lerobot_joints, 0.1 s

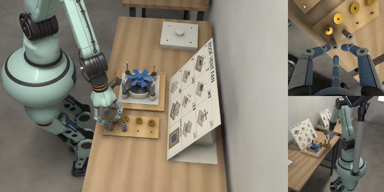R joints 62 19 125 17 21 3, 195 -389 92, 10 -18 -98, 17 -97 19, 32, tips 0 -24 147, 21 12 147, -21 12 147. Torso joints 290. Base. Camera 160 -1111 1071, 15 62 -77, 98 -22 1
{"j1.pos": 62.0, "j2.pos": 18.8, "j3.pos": 125.5, "j4.pos": 16.7, "j5.pos": 21.4, "j6.pos": 3.5, "grip.pos": 23, "thumb_x.pos": 0.0, "thumb_y.pos": -24.3, "thumb_z.pos": 146.6, "index_x.pos": 20.7, "index_y.pos": 12.5, "index_z.pos": 146.5, "middle_x.pos": -21.0, "middle_y.pos": 12.2, "middle_z.pos": 146.8, "t1.pos": 290.2, "forward.pos": 0.0, "left.pos": 0.0, "turn_left.pos": 0.0}

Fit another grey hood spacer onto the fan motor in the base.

{"j1.pos": 61.8, "j2.pos": 21.4, "j3.pos": 125.4, "j4.pos": 18.7, "j5.pos": 19.4, "j6.pos": 1.5, "grip.pos": 23, "thumb_x.pos": 0.0, "thumb_y.pos": -25.0, "thumb_z.pos": 146.7, "index_x.pos": 20.8, "index_y.pos": 12.6, "index_z.pos": 146.5, "middle_x.pos": -21.3, "middle_y.pos": 11.9, "middle_z.pos": 146.8, "t1.pos": 290.2, "forward.pos": 0.0, "left.pos": -0.1, "turn_left.pos": 0.0}
